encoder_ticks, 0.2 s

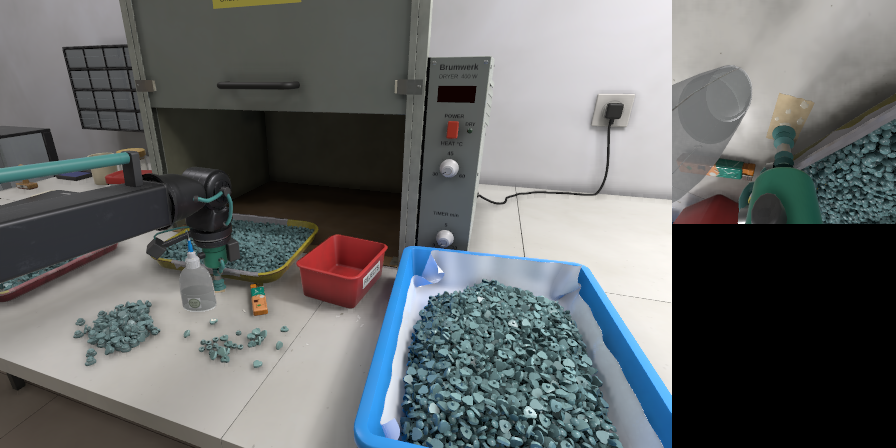R joints -7 86 211 233 0 -86 22, 964 115 -5, 0 0 -100, 26 97 0, 0. Torso joints 560. Camera 558 -407 373, 78 51 -37, 54 -84 -1
1967,3024,211,233,2050,1073,2298,0,560

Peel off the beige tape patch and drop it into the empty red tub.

1959,3023,207,229,2014,1099,2308,0,560
